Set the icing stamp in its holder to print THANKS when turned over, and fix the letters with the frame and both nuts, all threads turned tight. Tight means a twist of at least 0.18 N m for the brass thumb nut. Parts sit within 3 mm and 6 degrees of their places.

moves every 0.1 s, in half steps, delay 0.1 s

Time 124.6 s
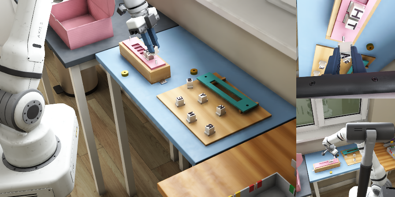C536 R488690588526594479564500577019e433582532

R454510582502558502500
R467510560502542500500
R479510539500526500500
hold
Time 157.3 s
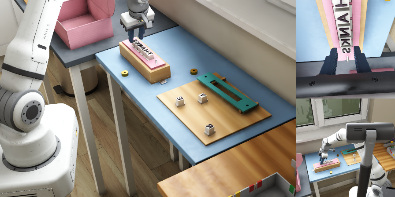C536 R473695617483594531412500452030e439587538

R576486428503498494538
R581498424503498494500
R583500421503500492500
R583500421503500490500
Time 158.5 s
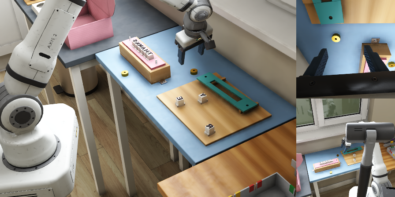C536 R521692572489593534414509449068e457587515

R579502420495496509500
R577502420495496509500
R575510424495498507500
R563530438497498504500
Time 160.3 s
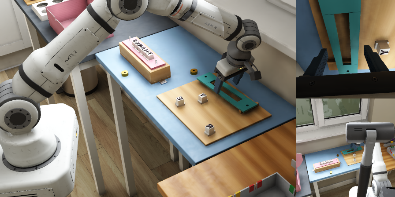C536 R545707550480593530416500446068e480606509

hold
hold
R500500500
hold
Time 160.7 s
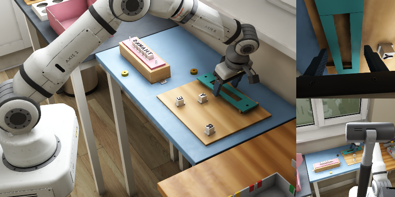C536 R544711551480593530416500446068e481607509

hold
R500498500500500500482
hold
hold
hold
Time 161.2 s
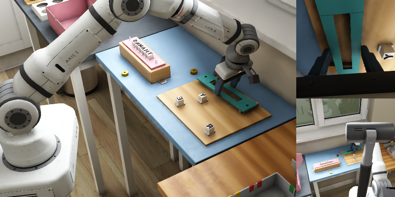C536 R544711551480593530416500446056e481607509

hold
hold
R498500500500500500494
hold
hold
R500500500
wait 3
R500486500
R496468502
R482444516500502498500
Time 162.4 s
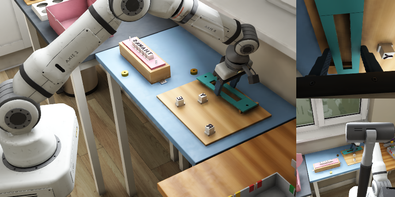C536 R544710551480593530416500446055e480607509

R463430531502502498500
R443434549503502496500
R431448561505504493500
R420466572505504489500
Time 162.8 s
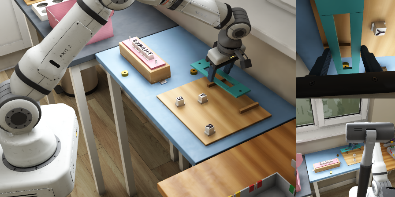C536 R538698557483593531415502447055e472598510

R416476575505504487500
R416486575505504489500
R416492575503504492500
R414496575502504496500
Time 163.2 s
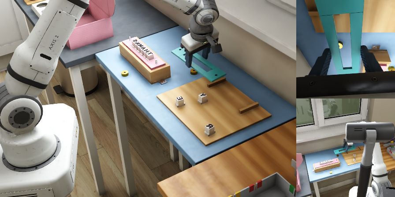C536 R521693571491593534414510450055e458587514

R412498575
R412498573501502506500
R412500573499500510500
R410500573498500514500
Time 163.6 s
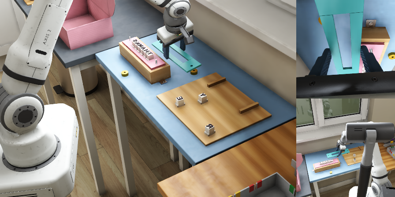C536 R504693586493593535413511452055e448583520

R410500573496500515500
R414500569497500512500
R421502564497500508500
R441504547
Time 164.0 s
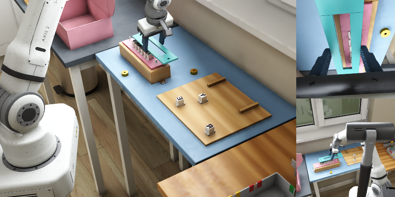C536 R486693600484593533412502452055e443583527

R461504531
R484502514
hold
hold
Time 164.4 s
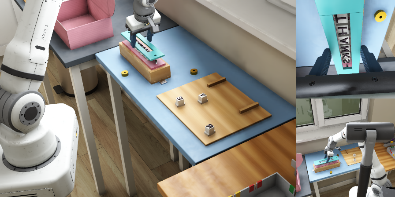C536 R477694607483593532412500452055e440584531

hold
hold
R500504500
R500510500498500500500
R500516500
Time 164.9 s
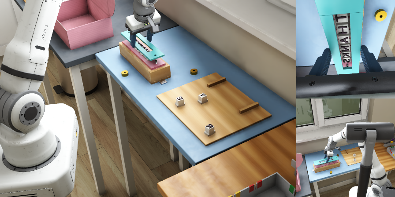C536 R477694607483593532412500452055e440584531

R500514502
R500512500
R498512500
R498514500
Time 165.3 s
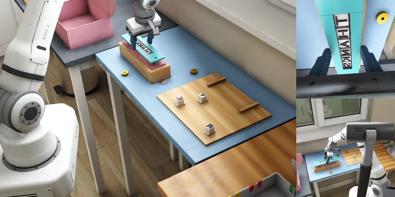C536 R477697607483593531412500452055e441585532

R500516500
R500516500
R500516498
R500510500
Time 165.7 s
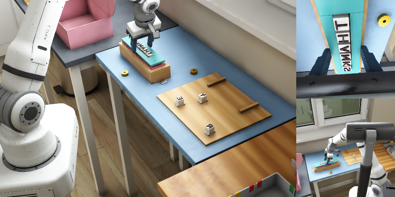C536 R477700607483593531412500452055e442586533

hold
hold
R500502500500500500511
hold
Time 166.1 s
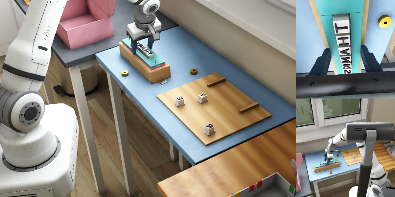C536 R477701607482593531412499452055e442587534

hold
hold
hold
hold
R502486498500502500470
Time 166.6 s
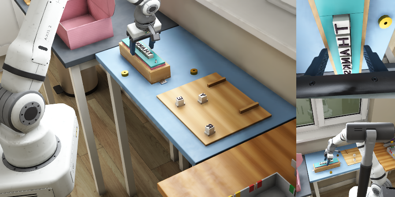C536 R477702607482593531412499452066e442587534

R507472495500506500500
R531460486500524498500
R559460473500546498500
R584470462500568500500
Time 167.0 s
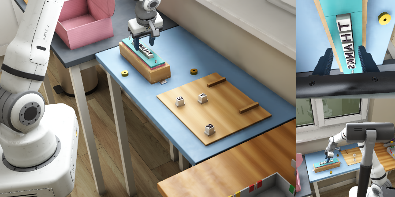C536 R481696606487594532408500462043e441585531

R599484454502578500500
R605496449502584500500
R606502447500584500500
R603514449500582500500
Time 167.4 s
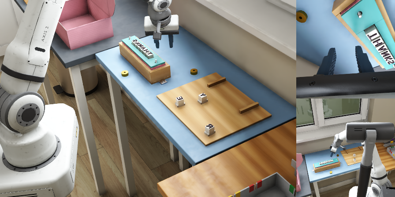C536 R500693596505593535401500515036e443582525

R597530452500578498500
R576554461500562498500
R553568471500544498500
R528564484500524500500
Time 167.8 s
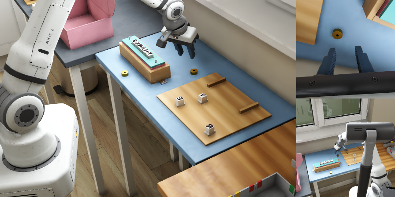C536 R518701588521593529420500559036e450586524

R511546495500510500500
R502522498
hold
hold
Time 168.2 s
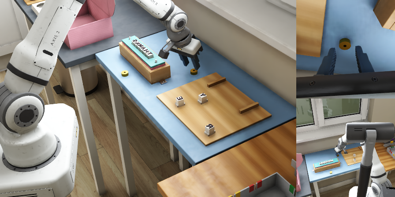C536 R521709586523593527424500565036e455590527

hold
R500504502500496500500
R504512503500490500500
R507524507500488500500
R509532509500490500500
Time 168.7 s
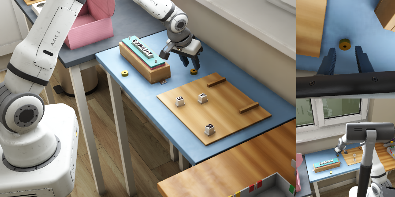C536 R521710587522593528422500563036e456591528

R507530509500494500500
R505522505
R502510504
hold
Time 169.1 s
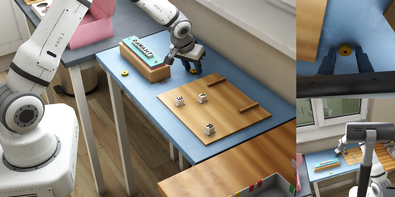C536 R522715588521594529419500559036e459595530

hold
hold
R500500500500500500483
hold
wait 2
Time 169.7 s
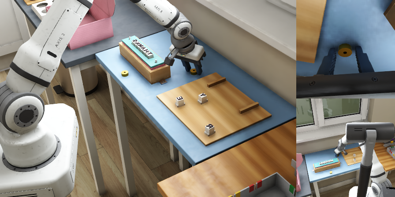C536 R523716589521593529419500559033e459595530

hold
hold
R500500498500500500494
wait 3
R496484500
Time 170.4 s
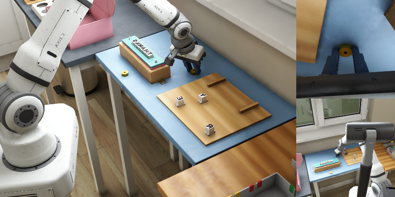C536 R523716588521593529419500559025e459595530

R490466499500498500500
R466444498500492498500
R437434494500486500500
R410432491500480500500
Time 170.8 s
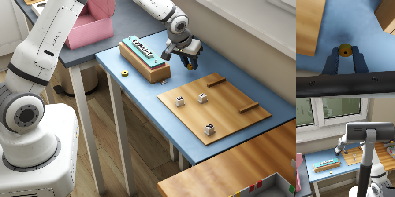C536 R518708588520593529417500556025e456591528

R398436488500478500500
R396444490500478500500
R402450492498478502500
R425464493498482502500
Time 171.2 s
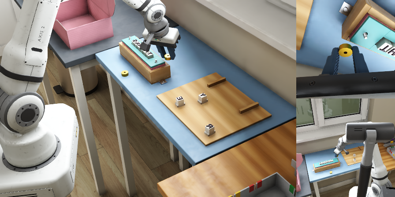C536 R498696586516593532410501544025e441580521

R451476494500488502500
R477490497
R492496499
hold
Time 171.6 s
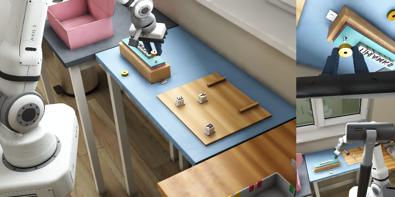C536 R490692585513593533407500537025e433575516

hold
hold
R504508503496500500500
R505516505494500501500
R504522503
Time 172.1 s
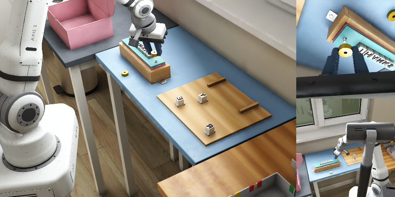C536 R490693585513594532407500537025e434575517

R502520500
R500516498
R500514500
R500510500
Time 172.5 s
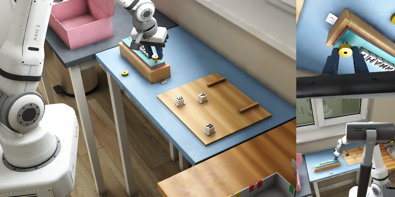C536 R490697585513594531407500537025e436577519

R500508500
R500508500
R498508500
hold
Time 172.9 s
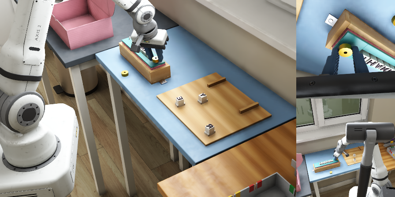C536 R490699585513594531407500537025e437578520

hold
R500500500500500500510
R500500500500500500507
hold
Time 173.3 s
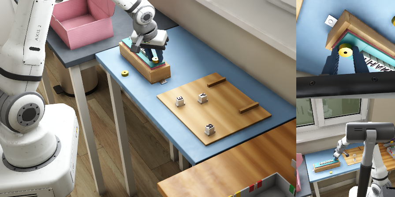C536 R490699585513594531407500537030e437578520

hold
R500500500498494500500
R498500500494460501500
R498500500488422501500
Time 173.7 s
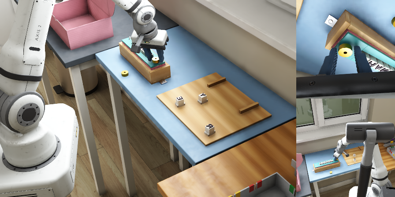C536 R490699585512595530406501534032e437578520

R500500498486396502500
R498502498484384500500
R498500496483376496500
R500500498485374492500
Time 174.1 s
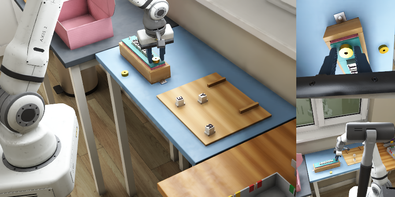C536 R490699585492597522407500462032e443581523

R500500498489374489500
R500500498490376487500
R500500498492376485500
R500500498496374482500
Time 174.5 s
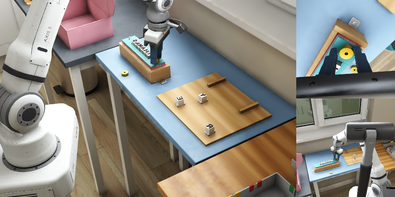C536 R490699585488599504469500405032e445585528

R500500498500374484500
R502498500504376485485
R500498500505406489500
R500500500503452494500
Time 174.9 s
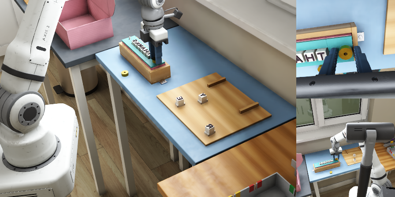C536 R490699584499600499552500415031e442584530

R500500500
hold
R500500500500530500500
R500500500500576500500
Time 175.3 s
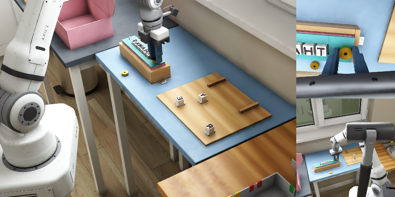C536 R490699584500600500561500421024e441583529

R500500500500610500490
R500500500500620500500
R500500500502622500500
R500500500502622500500
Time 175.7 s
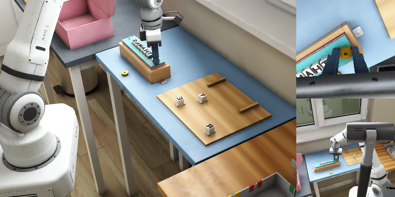C536 R490699584500600500492500400024e441584529

R500500502502622500500
R500500502502622500500
R500500502502622500500
R500500502502622498500
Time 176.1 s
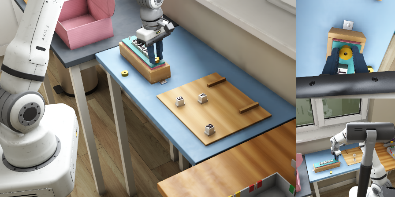C536 R490699584500600499420499440024e442584529

R500500502502622498500
R500500502502622498500
R500500502502624498500
R500500502502624498500
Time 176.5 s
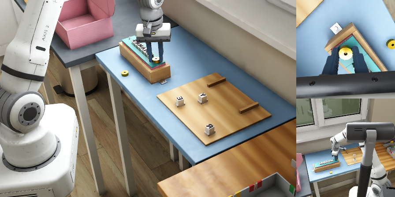C536 R490699584499600499402500520024e442584529

R500500502502622498500
R500500502502622498500
R500500502502622498500
R502500502502622498500
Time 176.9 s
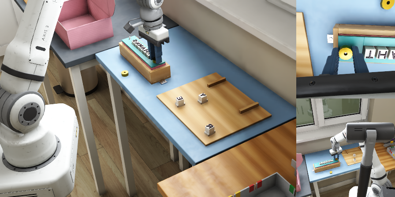C536 R490699584500600500450500587024e442584529

R502500502502622498500
R502500500502622500500
R502500500502622500500
R502500500502622498500
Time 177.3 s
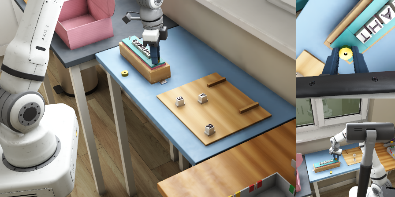C536 R490699584499600500532500595024e442584529

R502502500502624498500
R500502500502624498500
R500502500502622500500
R500502500502622500500
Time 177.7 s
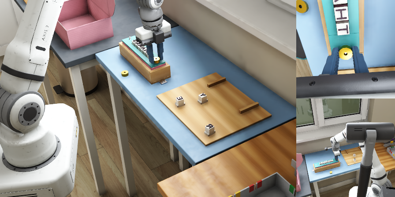C536 R490699584500600500592500538024e442584529

R500502500502622498500
R500502498500622498500
R500502498500592500500
R500502500500548500500
